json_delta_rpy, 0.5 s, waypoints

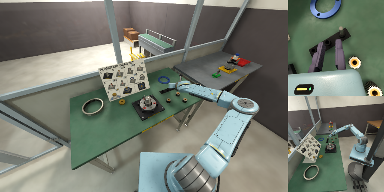R 730 -80 100, 82 9 -57, 11 -99 0, 24. Base. Head 2 46. Camera 21 187 673, 70 2 -72, 3 -100 0

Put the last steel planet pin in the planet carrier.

{"arm": {"position": {"x": 37.0, "y": -19.3, "z": -11.1}, "rotation": {"roll": -0.2, "pitch": -0.5, "yaw": -2.8}}}
